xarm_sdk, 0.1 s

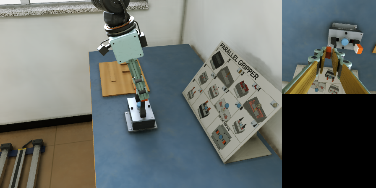R 775 160 201, 27 -2 -96, 4 100 -1, 18. Camera 628 -513 710, 16 78 -60, 98 -20 1
arm.set_servo_cartesian([774.7, 160.4, 200.7, -179.2, 15.9, 177.9])
arm.set_gripper_position(85)

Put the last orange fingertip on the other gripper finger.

arm.set_servo_cartesian([773.6, 178.8, 195.7, -180.3, 16.0, 179.3])
arm.set_gripper_position(2)
